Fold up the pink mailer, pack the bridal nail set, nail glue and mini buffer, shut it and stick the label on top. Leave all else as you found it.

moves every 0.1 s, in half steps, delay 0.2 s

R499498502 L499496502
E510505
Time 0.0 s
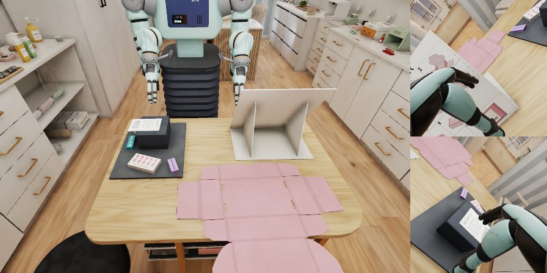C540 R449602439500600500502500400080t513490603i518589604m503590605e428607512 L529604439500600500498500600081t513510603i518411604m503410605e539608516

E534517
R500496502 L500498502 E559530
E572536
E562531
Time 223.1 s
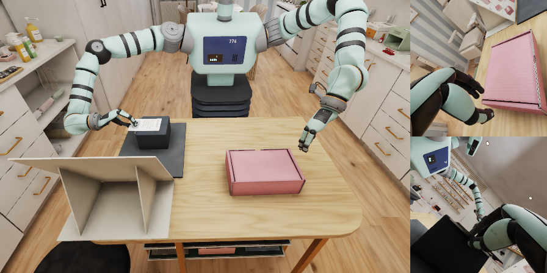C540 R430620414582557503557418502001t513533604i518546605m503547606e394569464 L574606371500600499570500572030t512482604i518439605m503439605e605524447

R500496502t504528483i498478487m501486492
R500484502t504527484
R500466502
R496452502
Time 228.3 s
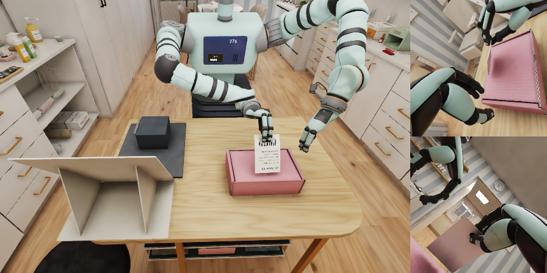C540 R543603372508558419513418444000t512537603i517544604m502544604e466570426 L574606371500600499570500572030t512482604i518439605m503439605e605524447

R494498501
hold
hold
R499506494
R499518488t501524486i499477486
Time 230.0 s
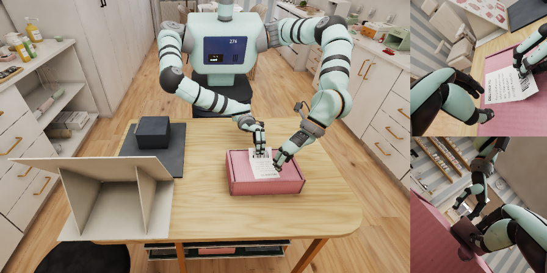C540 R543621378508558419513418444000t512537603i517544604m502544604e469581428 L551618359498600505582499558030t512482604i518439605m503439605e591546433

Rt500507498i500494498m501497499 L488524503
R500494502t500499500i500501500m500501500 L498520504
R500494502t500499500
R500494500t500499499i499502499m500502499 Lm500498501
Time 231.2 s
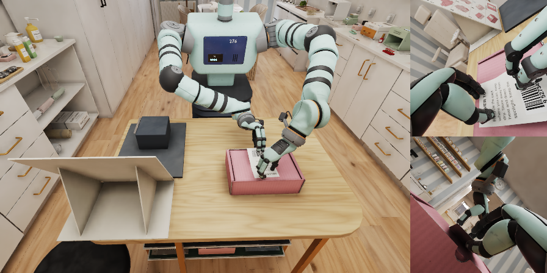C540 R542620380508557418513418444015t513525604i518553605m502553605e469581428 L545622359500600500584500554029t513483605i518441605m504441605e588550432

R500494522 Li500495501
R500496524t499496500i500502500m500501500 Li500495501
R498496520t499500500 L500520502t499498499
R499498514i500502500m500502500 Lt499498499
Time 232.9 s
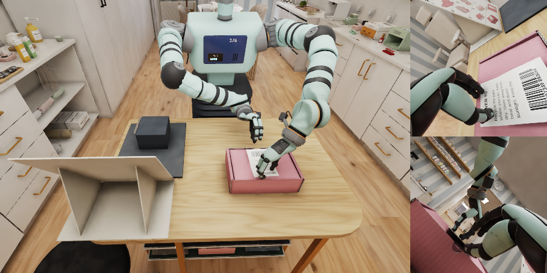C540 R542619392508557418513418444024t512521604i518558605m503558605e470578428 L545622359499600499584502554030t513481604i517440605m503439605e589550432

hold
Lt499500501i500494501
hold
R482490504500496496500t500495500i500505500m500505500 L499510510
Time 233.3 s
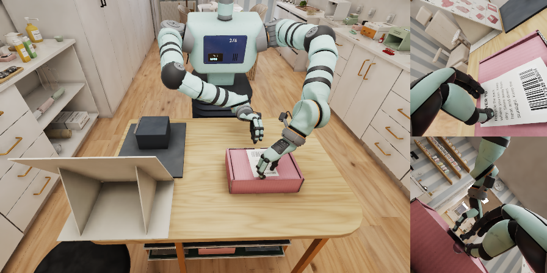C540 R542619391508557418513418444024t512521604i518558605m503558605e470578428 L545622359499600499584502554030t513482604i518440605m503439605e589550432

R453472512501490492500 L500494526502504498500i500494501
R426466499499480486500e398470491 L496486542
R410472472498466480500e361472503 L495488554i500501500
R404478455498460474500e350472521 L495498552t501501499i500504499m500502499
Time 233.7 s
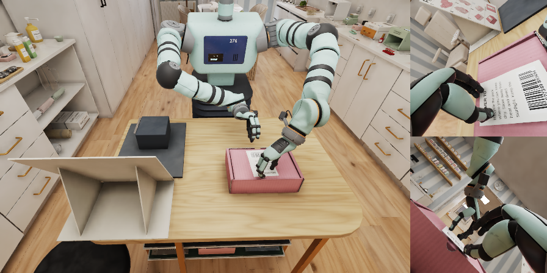C540 R536616392515557419513418444031t512517604i518562605m503562605e458574427 L545622362499600500585501553034t512481605i518434606m504436607e592545434

R402482453503460470500e362468534 L499514536i500505499m500503498
R402484453511464469500e382466542 L500520520m500503498
R404486453519470470500e404468543
R404484455527480470500 L503504510t500499500
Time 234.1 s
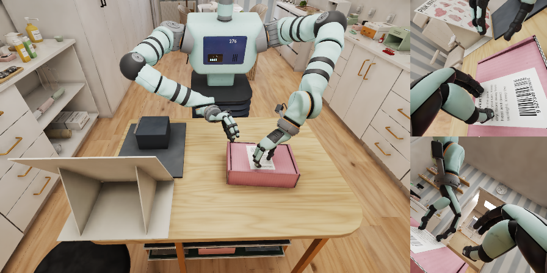C540 R516611383548551429511416447034t512516604i518563605m503562605e428567433 L544622370499600499585501553031t513482604i518438605m504438605e595541436

R405482461537488471500 L502490522t500494499i500505499m500501500
R407480467545494470500 L501486534t501488498i500509499m500503500
R408476474549500470500 L500490542t501485497i500510498m500505499
R410476476553502473500 L501504538t500504501i500497501m500500501
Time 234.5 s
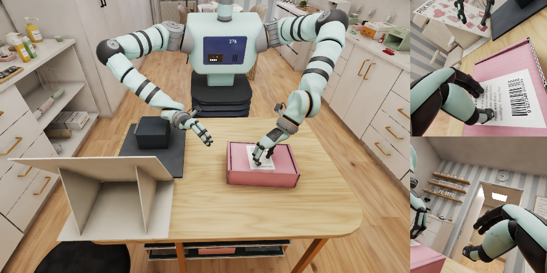C540 R495608373569552449501429429034t512516604i518563605m503563605e411559444 L544622374499600500585501553027t513480604i517441605m504439605e597537438

R410478476555502473500 L500518526
R422484479546504480500e473488532 L501518512t499511502
R447492485531506491500 L501512506
R467494491520504496500 Lm500498500
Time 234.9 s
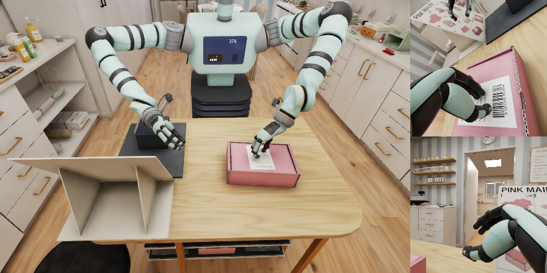C540 R475603369579552469488463408034t512516604i518563605m503563605e402554453 L544623380499600499585501553024t513478604i517442605m504441605e598535439

R470494493518502498500 Li501496501m500497501
R472492493518502498500 Lt500501500i501495501
R475494492516504497500e478558518
R451492488524508500500e478566524 L500492504504498498500t500504500i502492500m500495501
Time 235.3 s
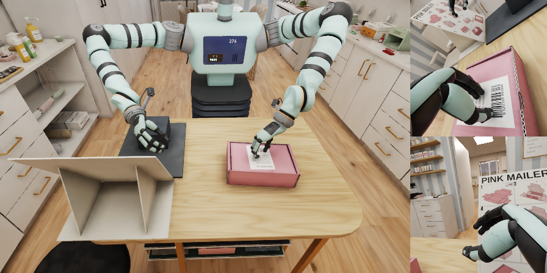C540 R466602366581554477485482403034t512516604i518563605m503563605e399556457 L544623380499600499585501553027t513481604i517442605m504441605e599535439

R415488484540514504500e486530517 L500456500504494500500t500505500m500494501
R429484489536510503500 L500442498502492502500t500503500i501497500m500497500
R470488499518504502500 L500464502t500501500i499501500m500501500
Li499503500m500502500
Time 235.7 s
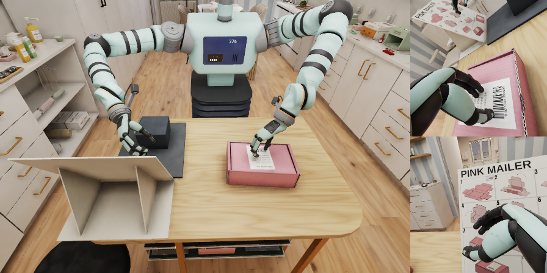C540 R453601363579559484478503403034t512516604i518563605m503563605e396563461 L544617380499600501583501556036t513484604i519435605m503436606e598530441

R504498502
hold
hold
hold
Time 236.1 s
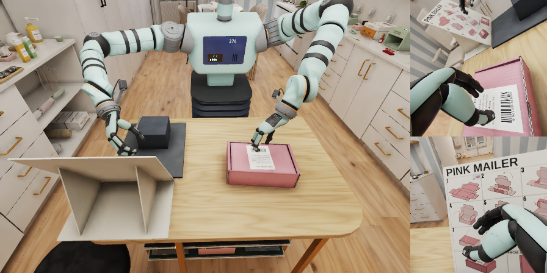C540 R451601363579560486477507403034t512516604i518563605m503563605e396563461 L544615380498600501582501557035t513485604i518437605m504437605e598529441

R503494506
L500498502
R504496504
L502498502
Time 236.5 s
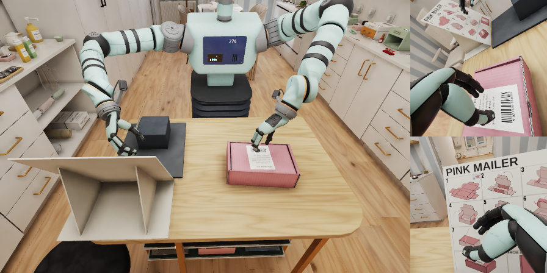C540 R451600364579560486477507403034t512516604i518563605m503563605e396562462 L543615380498600501582501557035t513485604i518437605m504437605e597529441

hold
R500496502 Lt500499500i500501500m500502500
R466494495518506504500 L500502518491486507500t500498500m500501500
R427490487537512507500 L499508536481470514500t501488498i500507499m500504499
R440488493532510507500 L498510546476462518500t500497500i500503500m500502500
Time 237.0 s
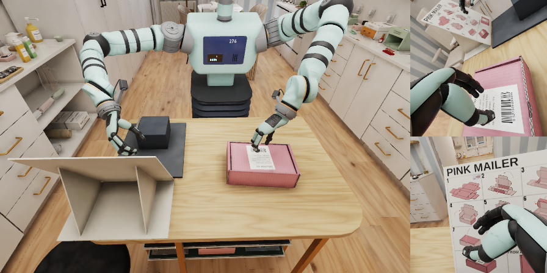C540 R450601363578561487476509403034t512516604i518563605m503563605e396562461 L543615380497600500582502558034t513484604i518438605m504438605e599529442

R478492500 L496510548476460520500t501491498i500506499m500504499
L496512546476462520500t500503501i500499501m500501500e528526499
L498514542478464516500e539546493
L499518532483468512500t499504501e531556487
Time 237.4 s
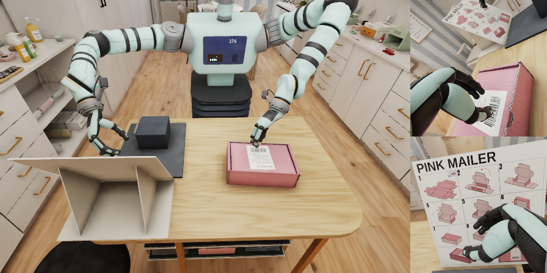C540 R439599362576565493471525408034t512516604i518563605m503563605e397560459 L542618389486597481560524576022t513477603i518443605m504441605e604528444

L498522518489474507500e520564482
L497526508494480503500e514558483
L498530502498486502500e505554484
L497518488498492502500e497534488
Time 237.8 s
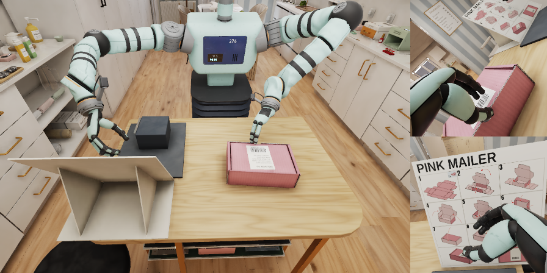C540 R440600362575565493470525408034t512516604i518563605m503563605e397560459 L541623394485593467539536585027t513480604i518441606m504441605e609540441

L498506474500496500500m500499501e493514491
L499506464e487510491
L500506460m500497502e489504493
L501506462e489506493
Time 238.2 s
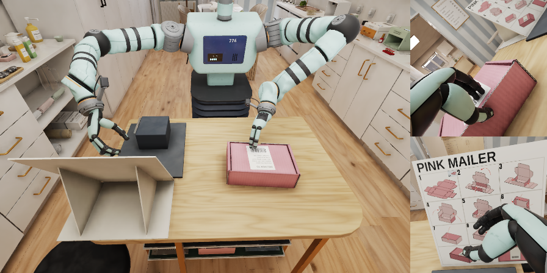C540 R440599362575565493470525408034t512516604i518563605m503563605e397560459 L540625390486593465533537587026t513481604i518441605m504443604e608544440

L501504464t500502500i500498500m500494503e487504493
L504482478t500504500i500495500m500491503e490488499
L505454490500500500500m500490503e495462510
L498438474496482504500i500498500m500496500e482462504
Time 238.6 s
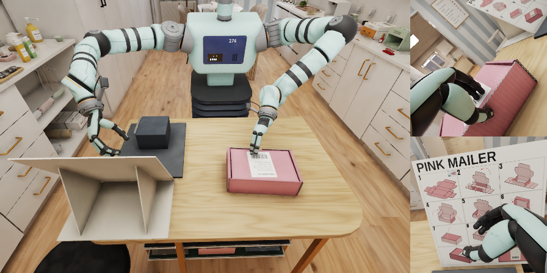C540 R440599362576565493470525408034t512516604i518563605m503563605e397560459 L540625383486593466533537587028t513482604i518440606m504441605e606543439

L491442441491460509500m500501499e455482488
L487456423489450513500m500503499e436502476
L486462414491446513500t500499500e426512473
L487466419496450518500e434516478
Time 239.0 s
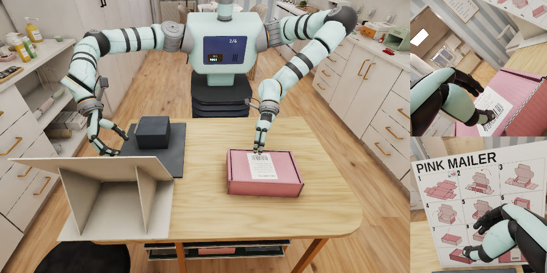C540 R440599362575565493470525408034t512516604i518563605m503563605e397560459 L539614373489591460514542590036t513485604i518437606m504436606e598538438

L492468429500458524500e445516483
L497470444507468533500
L500476456514478541500
L501482464522490548500
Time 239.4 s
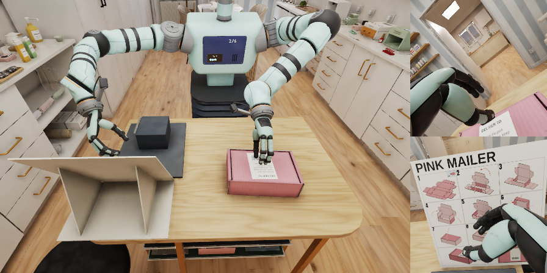C540 R439600362576565493470525408034t512516604i518563605m503563605e397560459 L536607356490589456476540588034t513484604i518437606m504437606e588540434

L505488470525498553500
L506486474527500555500
L504488476527500555500
L504488474525500556500
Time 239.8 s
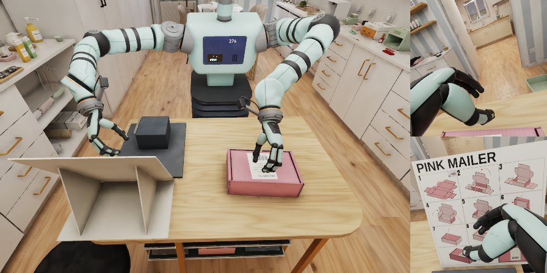C540 R440599362575565493470525408034t512516604i518563605m503563605e397560459 L535604348459587471459511591034t513484604i518437606m504437605e592544434

L504488474525502554500
L505492484517502538500
L504496496505500516500
hold
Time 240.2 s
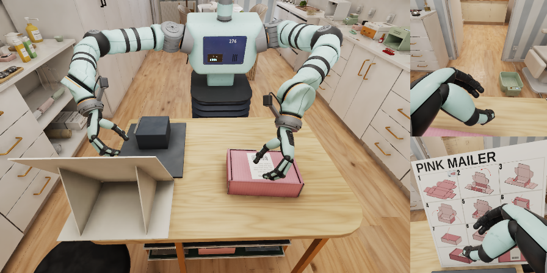C540 R440600362575565493470525408034t512516604i518563605m503563605e397560460 L535602343428568488462476590034t513484604i518437606m504437605e595555433

hold
hold
hold
hold
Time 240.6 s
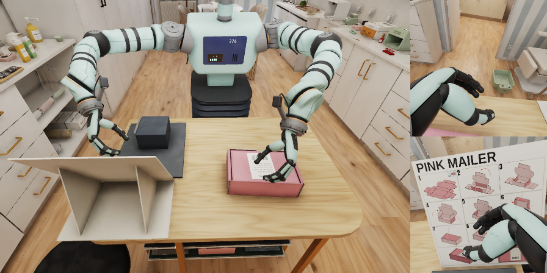C540 R440600362576565493470525408034t512516604i518563605m503563605e397560460 L535602342425566488463475589034t513484604i518437606m504437605e596555433

L503498506
hold
hold
hold
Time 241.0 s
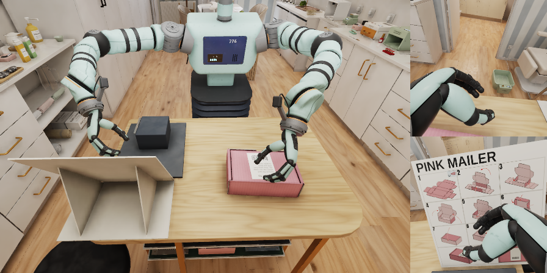C540 R440600362576565493470525408034t512516604i518563605m503563605e397560460 L535602343425566488463475589034t513484604i518437606m504437605e596555433

R502496502 B500494500
B500482500
B499469500
B498458500
L486494505 B498449500
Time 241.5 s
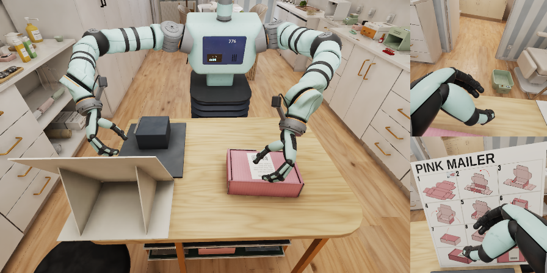C540 R436599362575566493470525408034t512516604i518563605m503563605e389560459 L532602342425565488463474589034t513484604i518437606m504437605e589555433

B499443501
B499441501
B498443500
B498449500
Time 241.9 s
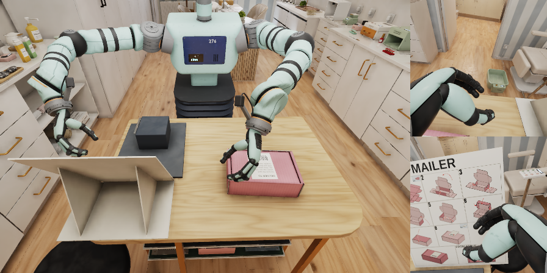C540 R411599362576565493471525408034t512516604i518563605m503563605e365560459 L506601343426566488463475589034t513484604i518437606m504437605e564555433

B499458500
B499469500
B500482500
hold
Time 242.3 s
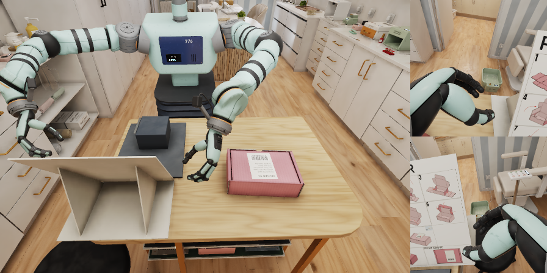C540 R389600361576565493471525408034t512516604i518563605m503563605e346560459 L485602342426566488463475589034t513484604i518437606m504437605e546555433

hold
hold
hold
hold
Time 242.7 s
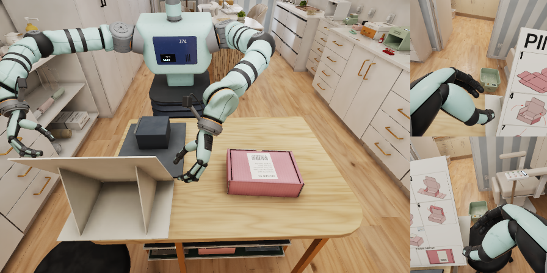C540 R388599361575565494471525408034t512516604i518563605m503563605e345560459 L484602342425565488463474589034t513484604i518437606m504437605e544555433

hold
hold
hold
R515500465
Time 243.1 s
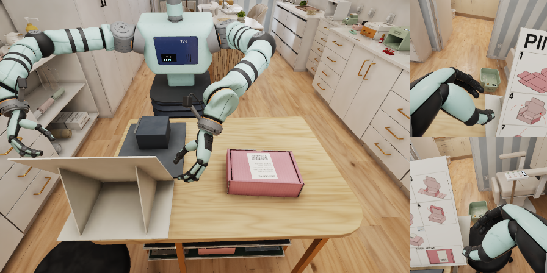C540 R387600361576565493471525408034t512516604i518563605m503563605e345560459 L482602342426566488463475589034t513484604i518437606m504437605e544555433

R523504430
R528508420
R529506426500502502500t500503500i500498500m500497500 L498498502t500498500i500503500m500503500
R533502447t500505500i500496500m500495500 L486496505t500496500i500506500m500505500
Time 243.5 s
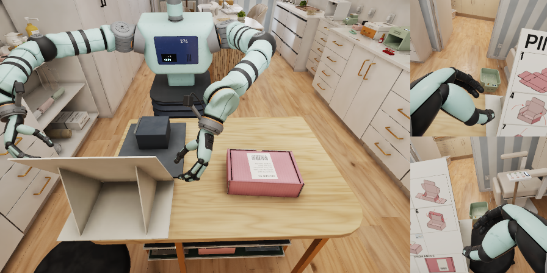C540 R390601351576565494471525408034t512516604i518563605m503563605e354565447 L483602342426566488463475589034t513484604i518437606m504437605e544555433

R537500467t500505500i500496500m500495500 L471496505t500496500m500505500
R538498483t500504500i500495500 L465496507t500496500m500504500
R538496498t501507498i500495499m500497499 L465498505t501493499i500505499m500503499
R540496504t500501500i500499500m500499500 L466500503t500499500i500501500m500501500
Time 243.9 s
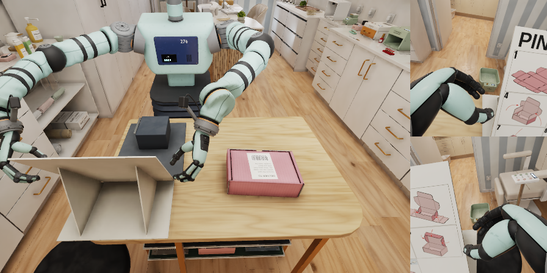C540 R397602340575565494471525408025t513520604i518559605m503558605e365567438 L478602342425565488463474589026t513480604i518443606m504442606e540555432

R536496503t500504499i500497499m500498499 L467500505t500496499i500504499m500502499
R524496504t501513497i499492498m501495499 L482498504t501486496i499510497m500506498
Rt500502501i500497501m500496501 L496496504498500500500t500497500i500504500m500505500
Rt500500501i500499501m500496501 Li500502501
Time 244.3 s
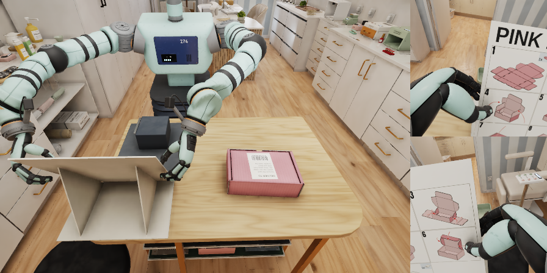C540 R405602339575566494470525408019t513524604i518556605m503556605e366566438 L471602342426566488463474589019t513476604i518446605m504444605e535555431

Rt499492502i500499502m500497501 Lt499508502i500500502m500502501
Ri500496500m500495500 Li500503500m500504500
R502496502i500495500m500494500 Li500505500m500505500
Ri500494500m500494500 Li500505500
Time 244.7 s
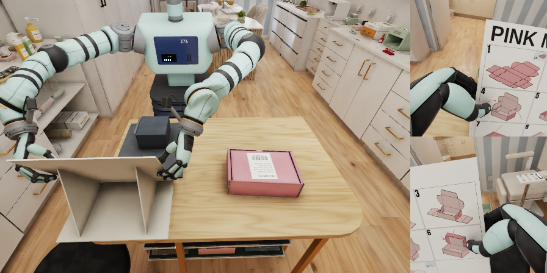C540 R405602339575566493470525408013t513525604i518552606m503551606e365566438 L470602342426566487463475589013t513475604i518450605m504449605e535555431

Ri500495500m500494500 Li500505500m500504500
Ri500494500m500495500 Li500505500m500505500
Rt501511497i500493497m500496498 Li500502500
Rt503525492i499486493m501493496 Lt501489498i499507497m500502499
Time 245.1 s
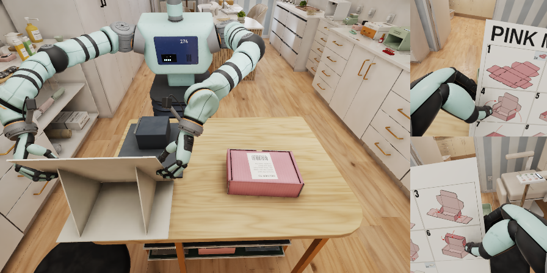C540 R405602339575566494470525408009t512522605i518545606m503543606e366566438 L470602342426566487463475589009t513477604i518456606m504455605e535555431

Rt504535483i498479487m501490493 Lt503475491i498516492m500506496
Rt504532484m501490494 Lt504464483i498522487m500510494
R501494506t504529485i497481489m500489494 L503494506
R501488516m501489493 L503488516
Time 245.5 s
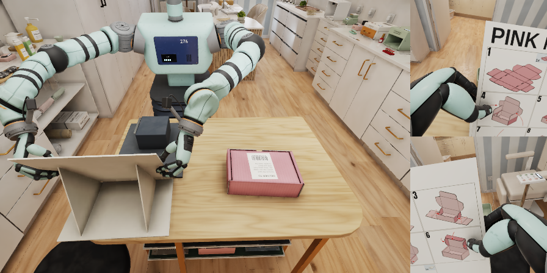C540 R405602339575566494470525408000t513531603i518541604m504541604e366566438 L470602342425566488463475589000t513474604i518461604m504460603e535555431

R499480528 L503480528
R501476536e474478518 L503476534
R500474538 L503474536m498508495
R500470538 L504474539e515466509
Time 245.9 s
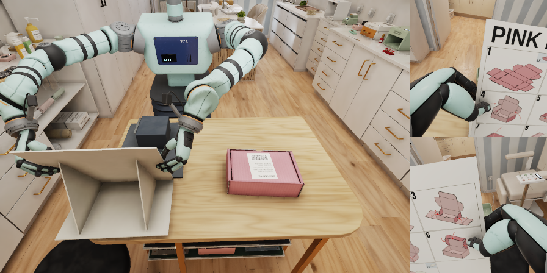C540 R405600343575566493470525408000t513531603i517540604m504541605e360563442 L470600346425566488463475589000t513471603i517462604m506460603e538550432

R502468538 L506470539
R509458535 L513458537
R517446532 L521448534
R521442530 L525442530
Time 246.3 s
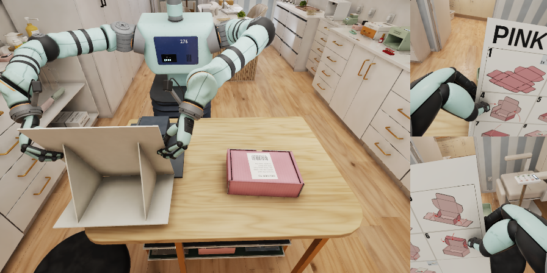C540 R406594351575566493470525408000t512531603i517540604m504542605e355557447 L470594353425565487463475590000t512471603i517462604m504459604e543541435

R525440530 L529442531
R527444535 L531446535t506470484i498518489m500510493
R531450539 L535450539
R534456543m500487492 L538458546
